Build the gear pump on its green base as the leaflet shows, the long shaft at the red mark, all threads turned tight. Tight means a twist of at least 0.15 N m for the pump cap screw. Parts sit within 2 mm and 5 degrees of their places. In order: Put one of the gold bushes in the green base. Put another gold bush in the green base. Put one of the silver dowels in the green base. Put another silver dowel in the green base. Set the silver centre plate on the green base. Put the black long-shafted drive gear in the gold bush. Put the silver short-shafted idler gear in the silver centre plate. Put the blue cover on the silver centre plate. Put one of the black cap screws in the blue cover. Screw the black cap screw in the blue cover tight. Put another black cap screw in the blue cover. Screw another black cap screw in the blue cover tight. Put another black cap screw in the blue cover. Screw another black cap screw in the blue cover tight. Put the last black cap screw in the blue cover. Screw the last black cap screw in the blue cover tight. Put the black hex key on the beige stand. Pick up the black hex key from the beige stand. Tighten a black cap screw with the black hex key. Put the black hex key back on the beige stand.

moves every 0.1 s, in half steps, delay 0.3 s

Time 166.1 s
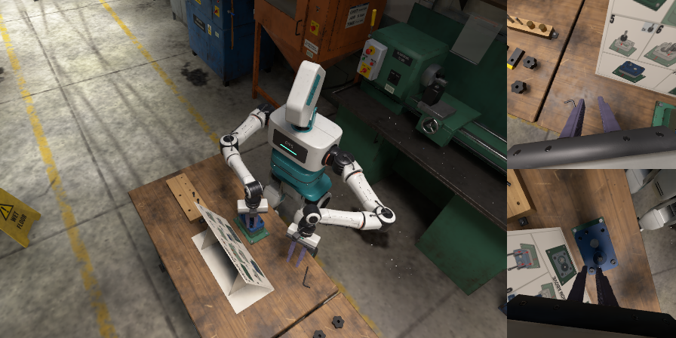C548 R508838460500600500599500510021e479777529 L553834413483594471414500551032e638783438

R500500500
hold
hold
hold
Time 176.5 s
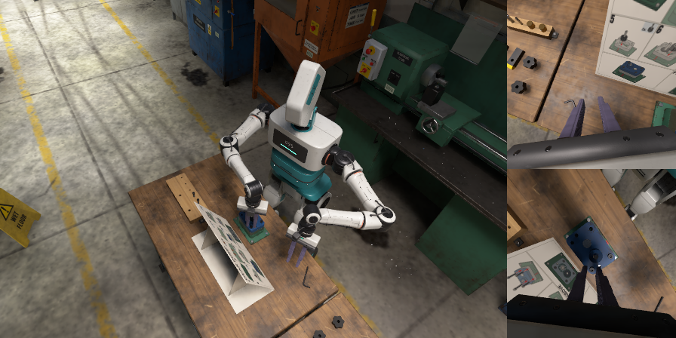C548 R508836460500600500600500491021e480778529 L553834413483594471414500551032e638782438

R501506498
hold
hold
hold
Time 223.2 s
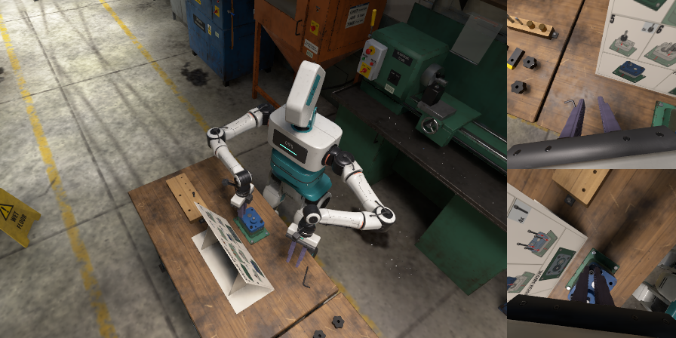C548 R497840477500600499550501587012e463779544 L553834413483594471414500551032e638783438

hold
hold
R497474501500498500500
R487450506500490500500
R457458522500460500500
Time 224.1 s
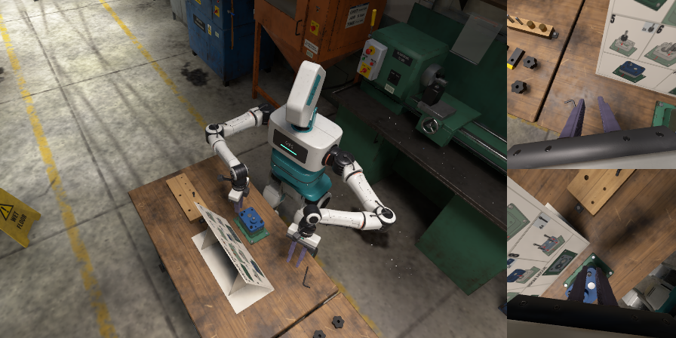C548 R490833481500600500529500596020e461776547 L553834413483594471414500551032e638783438

R400506556502404501500
R398510555499404502500
R399512553499404502500
R404516551501408503500
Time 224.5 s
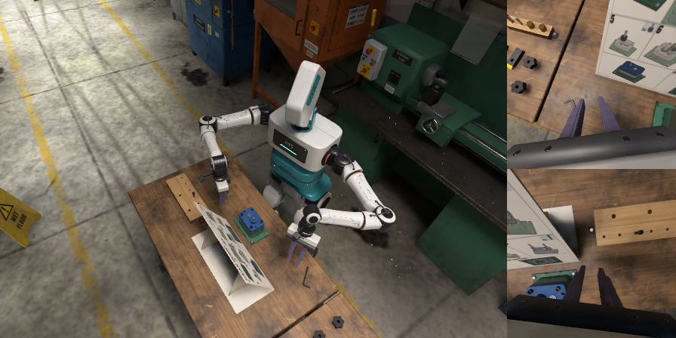C548 R468833493500600500459500591030e452777563 L553834413483594471414500551032e638783438

R413520547502416501500
R431520537500434500500
R450518526499452502500
R464522520501464503500
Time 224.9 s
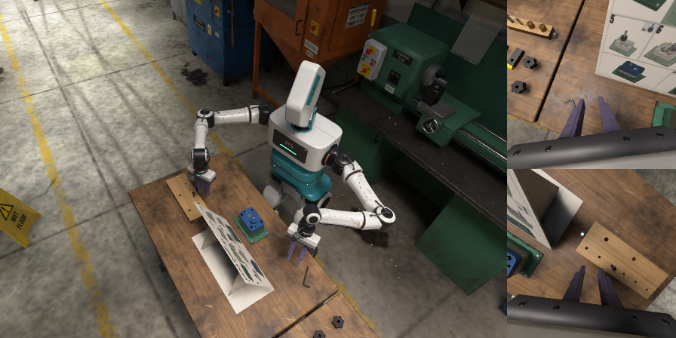C548 R447836505500600500410500543030e447779578 L553834413483594471414500551032e638783438

R474526517502474501500
R482528509500484500500
R491528501
R497518501499498502500
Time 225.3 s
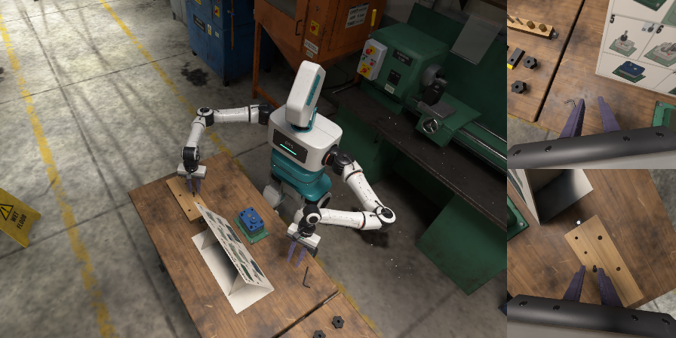C548 R436841511500600500400500509030e446781584 L553834413483594471414500551032e638783438

hold
hold
hold
R501504498
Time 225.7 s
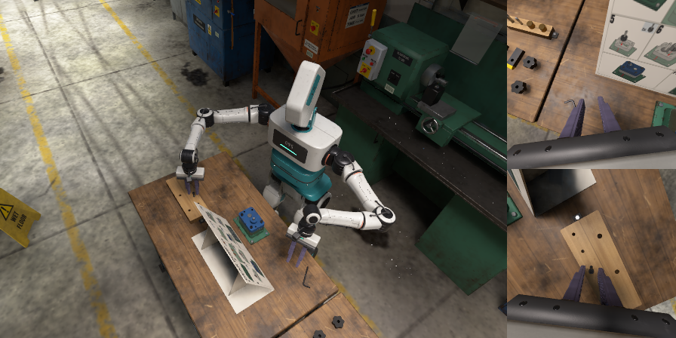C548 R434845512500600500400500503030e446783586 L553834413483594471414500551032e638783438

R503506499501502498470
R502504501
R500502500
hold
hold
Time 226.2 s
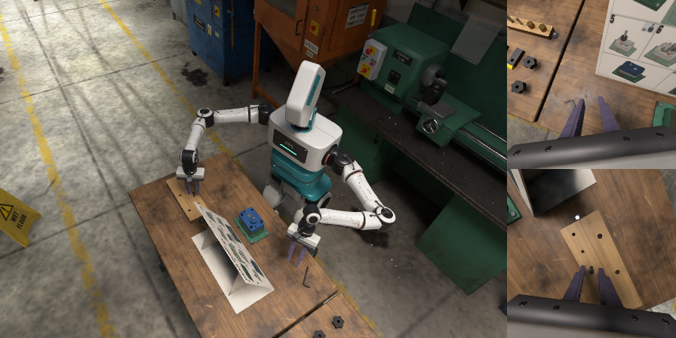C548 R434846511500600500400500504030e446783585 L553834413483594471414500551032e638783438

hold
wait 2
R500474500
R504446499500494500500
R526432492500466500500
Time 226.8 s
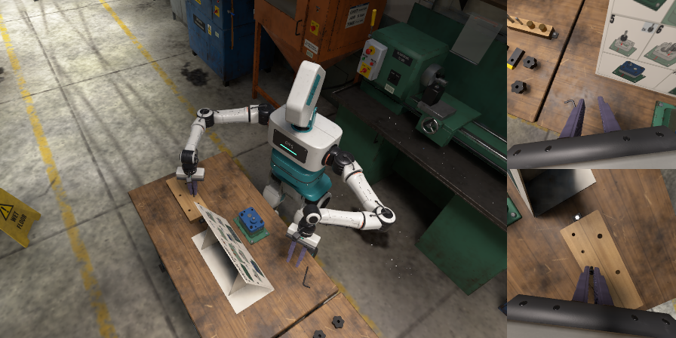C548 R434846511500600500400500504011e446783585 L553834413483594471414500551032e638783438

R552436481500434500500e503466484
R569452474500414500500
R578468473500404500500
R578478473500400500500
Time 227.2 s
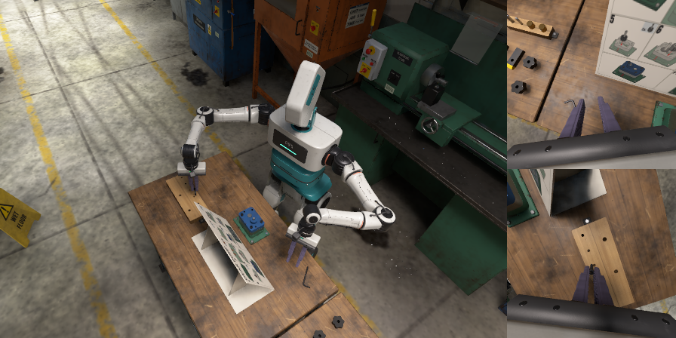C548 R438835510500600500401500486011e446780585 L553834413483594471414500551032e638783438

R578484473501400498500
R580488473501400498500
R581490472500400500500
R579490471500400500500
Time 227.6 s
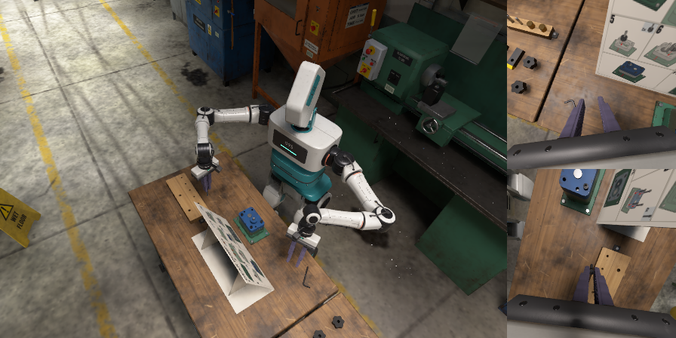C548 R455828504500600500437499422011e447775579 L553833413483594471414500551032e638783438

R578490473500400500500e518484451
R578490473500400500500e518472457
R580490473500400500500e521478454
R578490473501400498500e524492451
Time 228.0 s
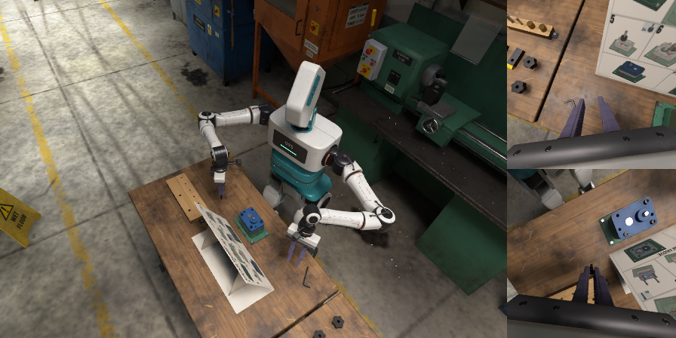C548 R473825498500600500510500401011e450775569 L553834413483594471414500551032e638783438

R578492473501400498500e531496445
R576494472500402500500
R571498475498408499500
R559502479498424499500
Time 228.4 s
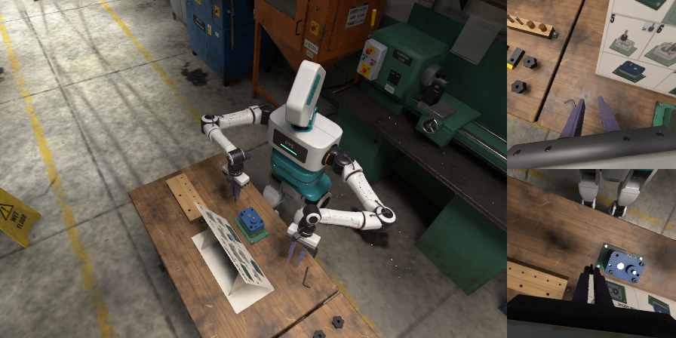C548 R491823492500600500577500436011e455770558 L553834413483594471414500551032e638783438

R545506485498442499500
R531514489500462500500
R517520493500478500500
R507516498500490500500
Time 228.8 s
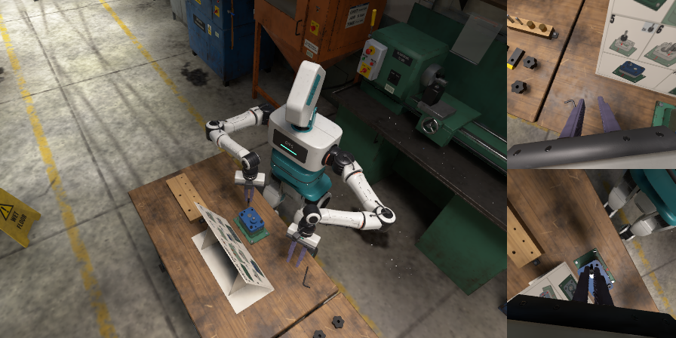C548 R506823487500600500600500496011e462770547 L553834413483594471414500551032e638783438

hold
hold
hold
R500500500500490500500
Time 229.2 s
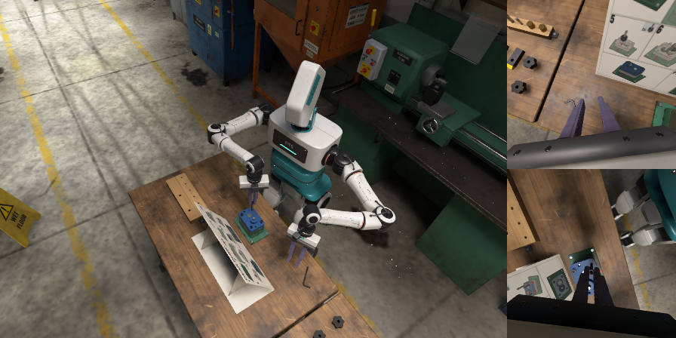C548 R509826485500600500599500511011e464772544 L553834413483594471414500551032e638783438

R500502500500470500500
R500504500500464500500
R500506500500476500500
R500508500500488500500
R498510499
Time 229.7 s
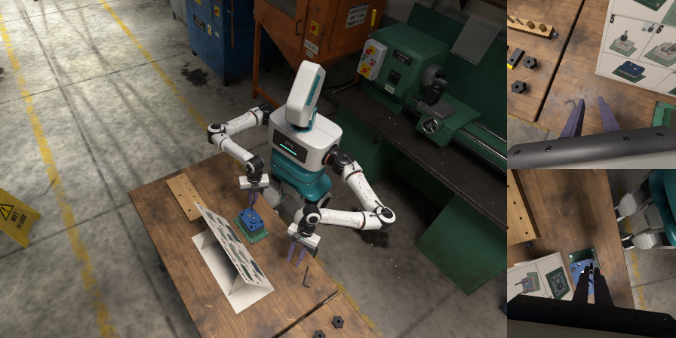C548 R509826486500600500598500522011e464772544 L553834413483594471414500551032e638783438

R498510499
R500510500
R500510500
R500510500
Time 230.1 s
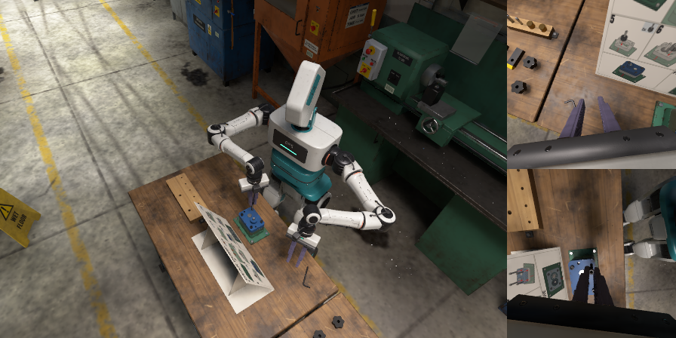C548 R509828485500600500594500533011e464774544 L553834413483594471414500551032e638783438

R500510500
R500510500
R500510500
R500510500
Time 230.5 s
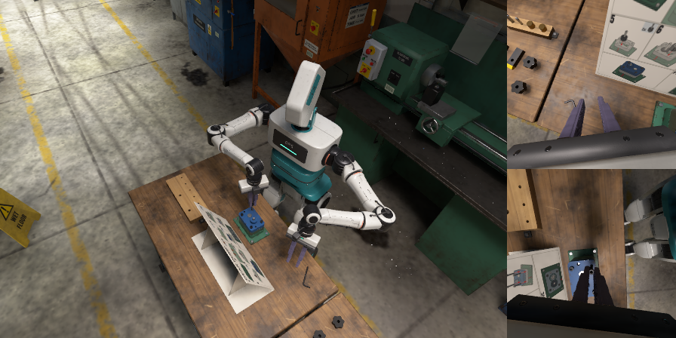C548 R509830485500600500594500533011e463775544 L553834413483594471414500551032e638783438

R500512500
R500512500
R500510500
R502510501
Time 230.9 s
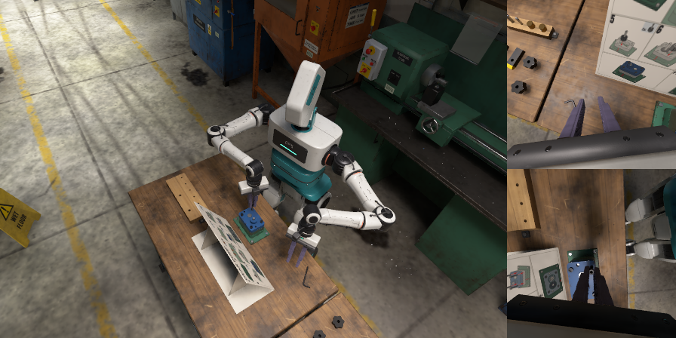C548 R509833485500600500594500533011e463776544 L553834413483594471414500551032e638783438

R502510501
R500510500
R500510500
R500510500
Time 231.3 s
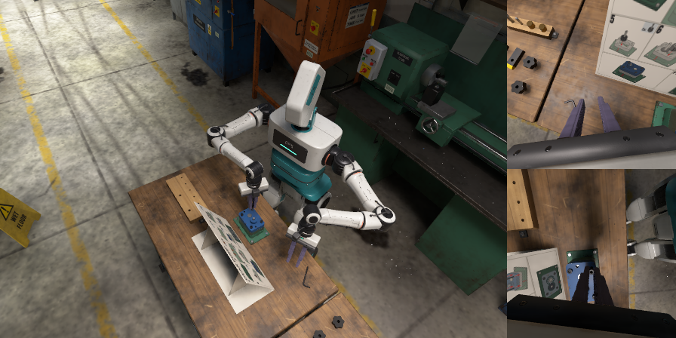C548 R509835485500600500594500533011e463777544 L553834413483594471414500551032e638783438

R500510500
R500510500
R500508500
hold
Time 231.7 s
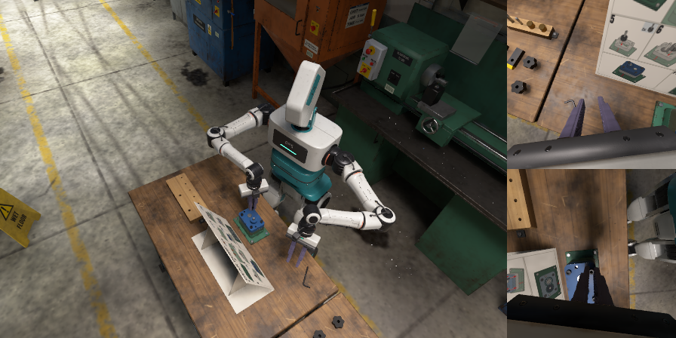C548 R509838485500600500594500533011e463778544 L553834413483594471414500551032e638783438

hold
R500500500500548500505
R501498498500598500500
R501498498501614498500
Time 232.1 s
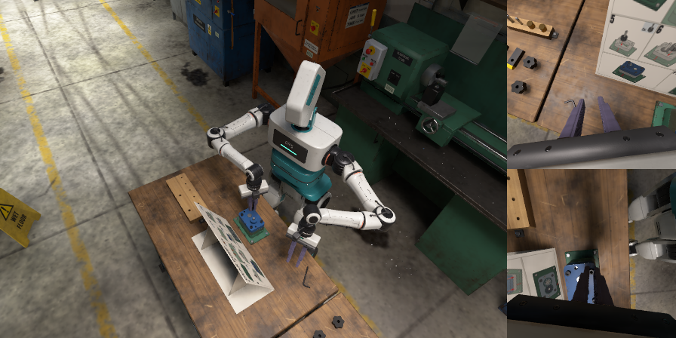C548 R509839485500600500594500533011e463779544 L553834413483594471414500551032e638783438

R499498497501616498500
R499498497500616500500
R498498499499616502500
R498498499500616500500
